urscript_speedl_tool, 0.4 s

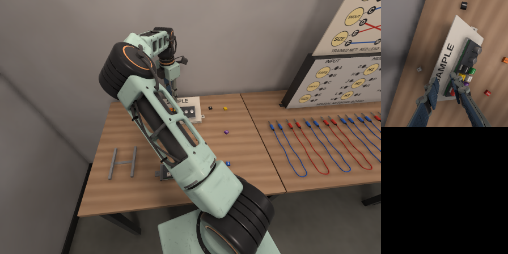R -95 536 653, 2 100 1, 69 -1 -72, 30. Base. Camera 665, 0 77 64, 100 0 0

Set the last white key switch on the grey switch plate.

speedl(in_tool([0.049, -0.181, 0.046, 0.00, 0.02, -0.40]), a=5)
rq_move(200)
set_base([0.000, 0.000, 0.000])
